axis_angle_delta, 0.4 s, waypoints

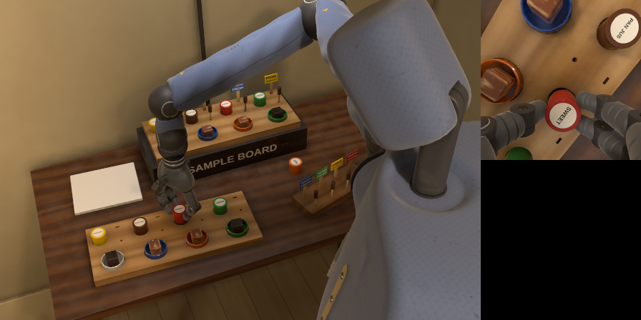R 636 -525 66, 2 1 -100, 91 -42 1, 31, tips 0 -27 176, 15 26 178, -15 27 178. Base. Camera 110 559 1298, 23 -71 -66, -96 -27 -4

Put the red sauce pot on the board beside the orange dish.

position: 0.0 0.0 -1.2; rotation: 0.33 -0.85 0.41 0.5; gripper: 3.0; middle: 0.0 0.0 0.0
base: 0.0 0.0 0.0
